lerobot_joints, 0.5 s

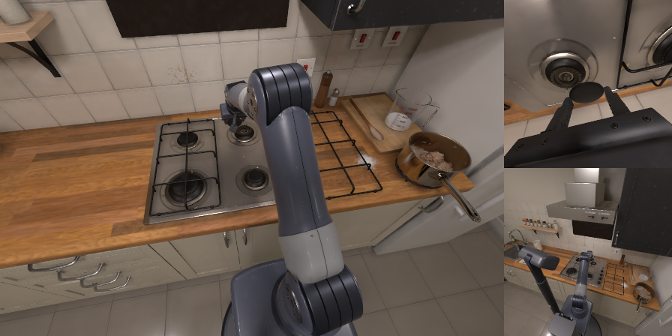R joints -8 53 63 -3 34 7, 729 90 88, 51 4 -86, -6 100 1, 61. Torso joints 566. Base. Head -10 52. Camera 16 141 675, 61 -11 -79, -17 -99 0
{"j1.pos": -8.2, "j2.pos": 52.9, "j3.pos": 63.1, "j4.pos": -3.3, "j5.pos": 33.6, "j6.pos": 7.0, "grip.pos": 55, "t1.pos": 566.3, "forward.pos": 0.0, "left.pos": 0.0, "turn_left.pos": 0.0, "pan.pos": -9.9, "tilt.pos": 51.9}

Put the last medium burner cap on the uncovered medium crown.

{"j1.pos": -4.0, "j2.pos": 55.9, "j3.pos": 64.7, "j4.pos": 0.5, "j5.pos": 28.9, "j6.pos": 0.2, "grip.pos": 45, "t1.pos": 566.4, "forward.pos": 0.0, "left.pos": -0.1, "turn_left.pos": 0.0, "pan.pos": -9.9, "tilt.pos": 51.9}
